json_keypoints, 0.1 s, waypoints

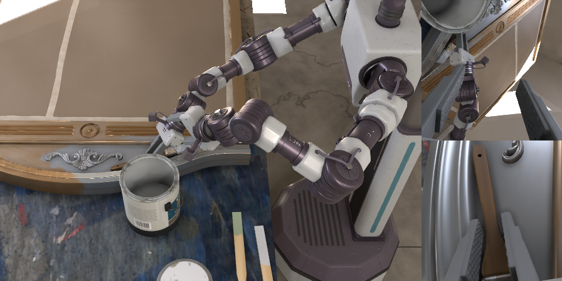R 740 122 41, 61 38 -69, 34 -92 -20, 25. L 630 273 357, 53 -54 -66, 55 -37 75, 66. Camera 571 1236 1462, -2 -64 -77, -100 1 2
{"right": {"points": [666.7, 76.2, 124.1, 732.4, 142.4, 45.4, 747.6, 101.4, 36.2]}, "left": {"points": [566.2, 337.5, 435.9, 653.4, 257.0, 389.4, 605.9, 289.1, 324.8]}}

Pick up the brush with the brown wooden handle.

{"right": {"points": [666.9, 76.6, 123.0, 737.0, 131.5, 42.0, 743.8, 113.1, 37.9]}, "left": {"points": [565.8, 337.3, 436.0, 653.3, 257.0, 389.4, 605.9, 289.3, 324.8]}}
